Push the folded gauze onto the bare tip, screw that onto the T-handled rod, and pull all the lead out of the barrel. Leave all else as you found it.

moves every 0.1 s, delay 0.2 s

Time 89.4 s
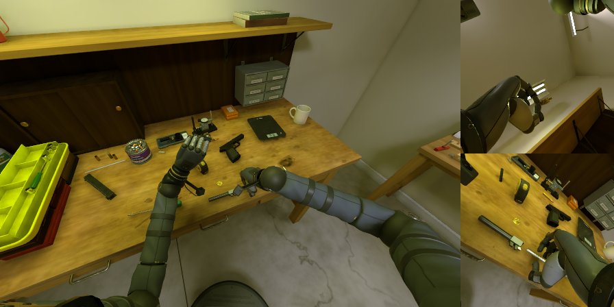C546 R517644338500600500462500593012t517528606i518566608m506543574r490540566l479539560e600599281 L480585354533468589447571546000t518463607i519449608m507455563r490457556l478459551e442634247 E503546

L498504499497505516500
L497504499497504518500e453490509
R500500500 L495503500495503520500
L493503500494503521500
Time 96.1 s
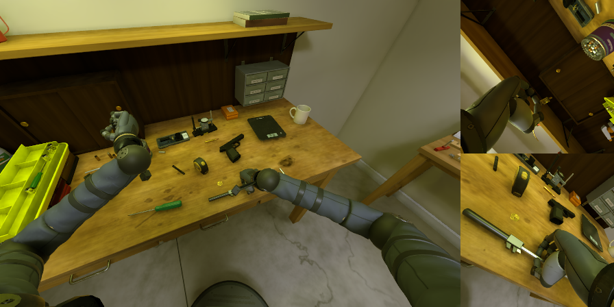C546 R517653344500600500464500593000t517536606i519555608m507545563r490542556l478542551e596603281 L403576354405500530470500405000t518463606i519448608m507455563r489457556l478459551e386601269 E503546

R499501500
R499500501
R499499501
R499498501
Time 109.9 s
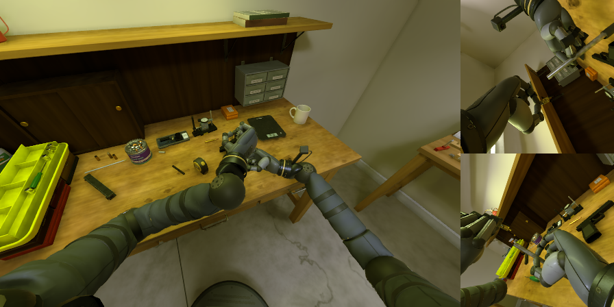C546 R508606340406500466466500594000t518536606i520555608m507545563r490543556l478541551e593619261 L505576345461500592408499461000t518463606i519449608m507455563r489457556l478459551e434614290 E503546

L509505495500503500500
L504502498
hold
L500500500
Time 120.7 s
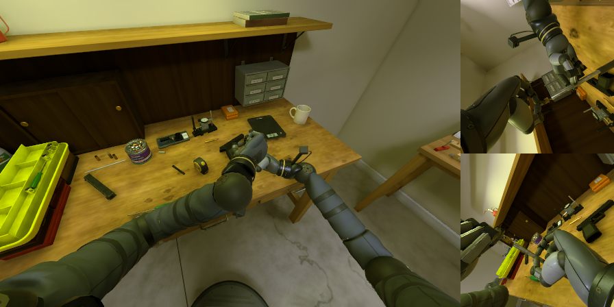C546 R508606340406500465465500594000t518536607i519555608m507545563r490543556l478541551e594619261 L509581341466522591406500465000t517463606i519449608m507455563r489457556l478459551e441617288 E503546

hold
hold
hold
L500501501
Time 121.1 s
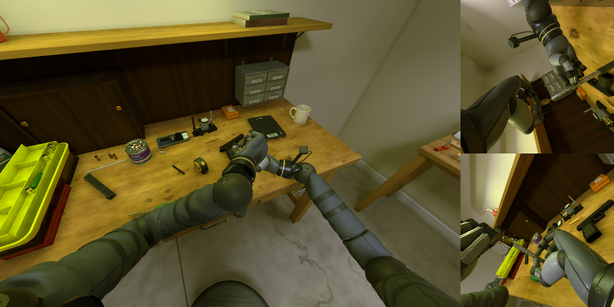C546 R508606340406500465465500594000t518536607i519555608m507545563r490543556l478541551e594619261 L509581341466522591406500465000t517463606i519449608m507455563r489457556l478459551e442617288 E503546

L500502501
hold
L500503500
L500504500
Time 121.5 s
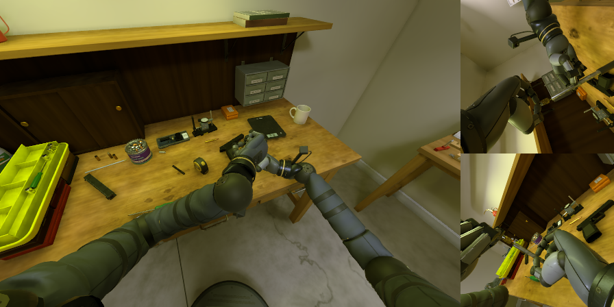C546 R508606340406500466466500594000t518536607i519555608m507545563r490543556l478541551e594619261 L509581341466522591406500465000t517463606i519449608m507455563r489457556l478459551e441617288 E503546

hold
hold
hold
L500503501
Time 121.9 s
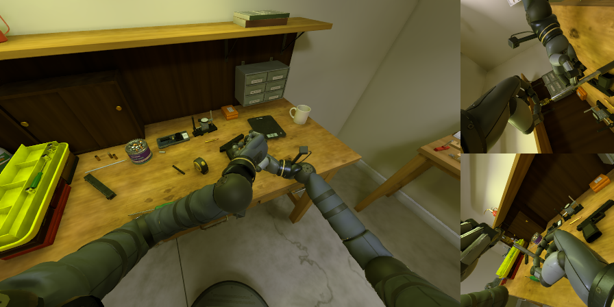C546 R508606340406500465465500594000t518536607i519555608m507545563r490543556l478541551e594619261 L509581341466522592406500465000t517463606i519449608m507455563r489457556l478459551e441617288 E503546

L500502501
L501501501
L501501500
hold
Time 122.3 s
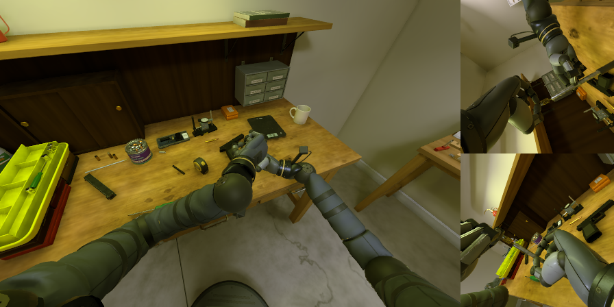C546 R508606340406500465465500594000t518536607i519555608m507545563r490543556l478541551e594619261 L509581341466522591406500465000t517463606i519449608m507455563r489457556l478459551e441617288 E503546

hold
hold
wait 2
L500501501
hold
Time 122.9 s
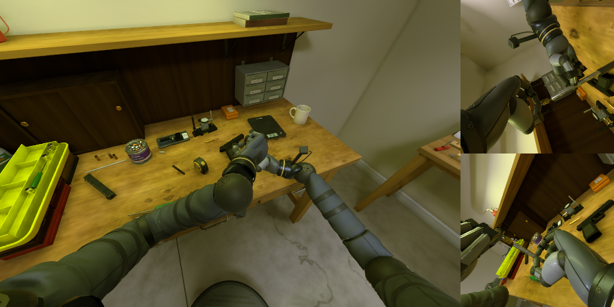C546 R508606340406500465465500594000t518536607i519555608m507545563r490543556l478541551e594619261 L510581341466522591406500465000t517463606i519449608m507455563r489457556l478459551e442617288 E503546

hold
L499501500
hold
L500501499
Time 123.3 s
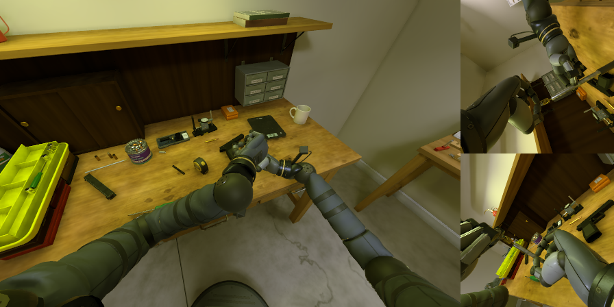C546 R508606340406500465465500594000t518536607i519555608m507545563r490543556l478541551e594619261 L509581341466522591406500465000t517463606i519449608m507455563r489457556l478459551e442617288 E503546

hold
hold
L501501500
L501501501
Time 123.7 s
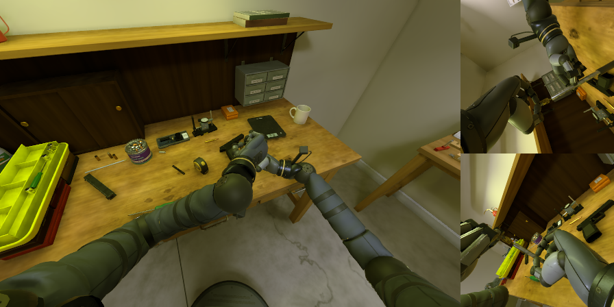C546 R508606340406500465465500594000t518536607i519555608m507545563r490543556l478541551e594619261 L509581341466522591406500465000t517463606i519449608m507455563r489457556l478459551e442617288 E503546

L501501501
L500501501
L500501501
L499501501
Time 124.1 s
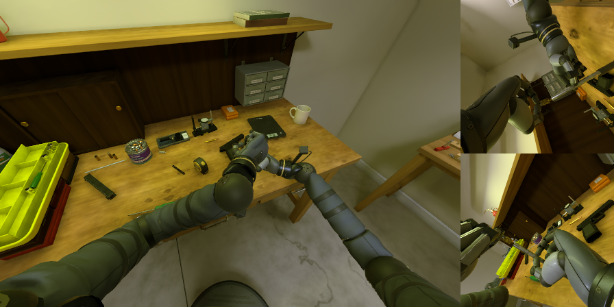C546 R508606340406500465465500594000t518536607i519555608m507545563r490543556l478541551e594619261 L510581341466522591406500465000t517463606i519449608m507455563r489457556l478459551e442617288 E503546

hold
L499501500
hold
L500501499
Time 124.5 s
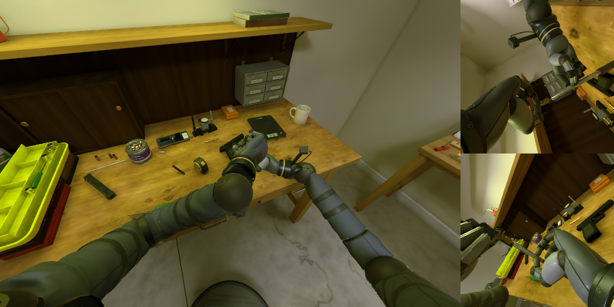C546 R508606340406500465465500594000t518536607i519555608m507545563r490543556l478541551e594619261 L509581341466522591406500465000t517463606i519449608m507455563r489457556l478459551e442617288 E503546

Le497498502
L501501499
L501501500
L501501501
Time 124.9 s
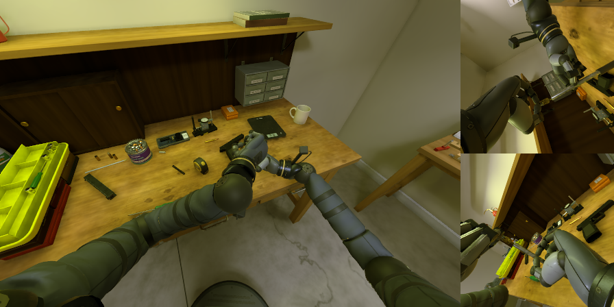C546 R508606340406500465465500594000t518536607i519555608m507545563r490543556l478541551e593619261 L509581341466522591406500465000t517463606i519449608m507455563r489457556l478459551e441617288 E503546

L501501502
hold
L500501502
L499501501
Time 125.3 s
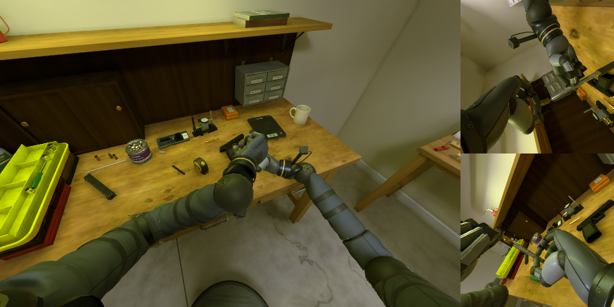C546 R508606340406500466466500594000t518536607i519555608m507545563r490543556l478541551e593619261 L510582341466522591406500465000t517464606i519449608m507455563r489457556l478459551e441616289 E503546

L498501501
L498501500
L499501499
L501501498
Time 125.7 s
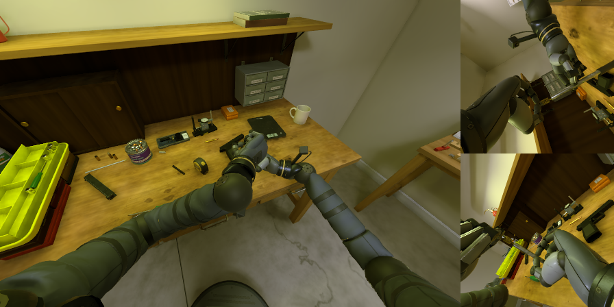C546 R508606340406500466466500594000t518536607i519555608m507545563r490543556l478541551e593619261 L509582341466522591406500465000t517463606i519449608m507455563r489457556l478459551e441616289 E503546

hold
L501501500
L501501501
L501502501
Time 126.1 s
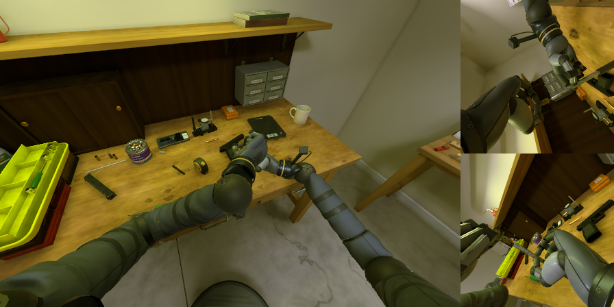C546 R508606340406500465465500594000t518536607i519555608m507545563r490543556l478541551e593619261 L509582341466522591406500465000t517464606i519449608m507455563r489457556l478459551e441616289 E503546

L500502501
L500503501
hold
hold
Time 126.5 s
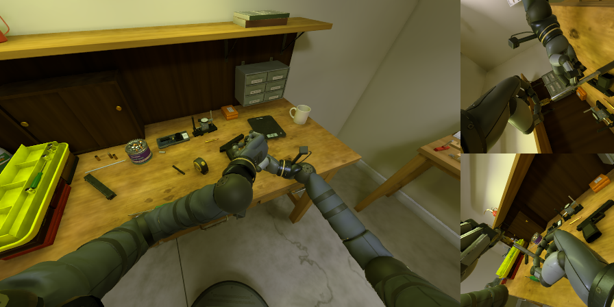C546 R508606340406500465465500594000t518536607i519555608m507545563r490543556l478541551e593619261 L509582341466522592406500465000t517464606i519449608m507455563r489457556l478459551e441616289 E503546

hold
hold
L500501501
L500500501
L500498501
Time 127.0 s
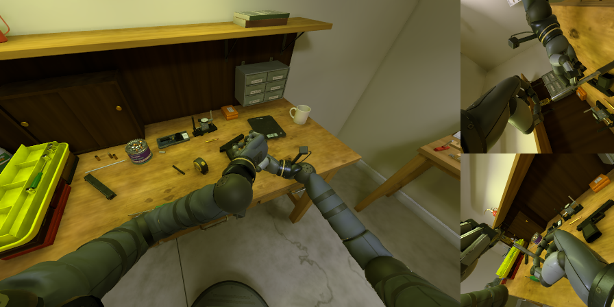C546 R508606340406500466466500594000t518536607i519556608m507545563r490543556l478541551e593619261 L509582341466522591406500465000t517464606i519449608m507455563r489457556l478459551e441616289 E503546

L500497500500500499500
L500497500499500498500t501497500i501504498m499500501r500500501
L499498500498500497500m499500502l501500501
L499499500498500497500i501504497m500500502r500500502
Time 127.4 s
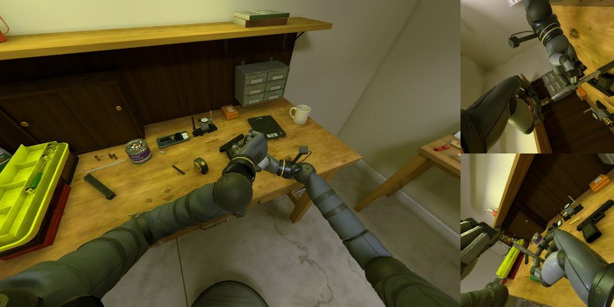C546 R508606339406500465465500594000t518536607i519555608m507545563r490543556l478541551e593619261 L509581341466523591406500465000t517464606i519449608m507455563r489457556l478459551e441616289 E503546

L499500500499500497500l501500501
L499500500499500498500
L499501500t501496499
Li501505497
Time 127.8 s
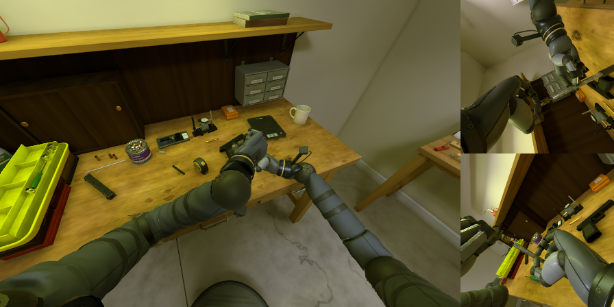C546 R508606340406500465465500594000t518536607i519555608m507545563r490543556l478541551e593619261 L509581341467526591406503465000t518463607i519449608m507455565r490457558l478459552e442617288 E503546

hold
Lr500500499
Lt501496498
hold
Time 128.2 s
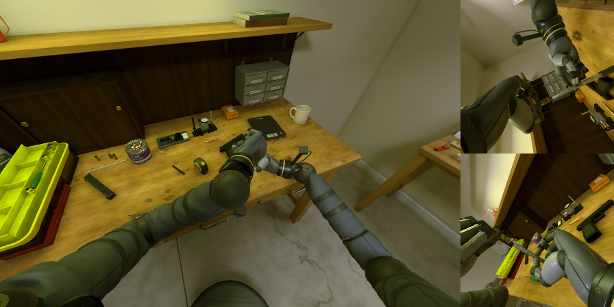C546 R508606340406500465465500594000t518536607i519555608m507545563r490543556l478541551e593619261 L509581341467527591406504465000t518463607i520449608m507455565r490457558l478459552e442617288 E503546

Lm500500499
hold
Ll500500499
Lr500500499
Lm500500499
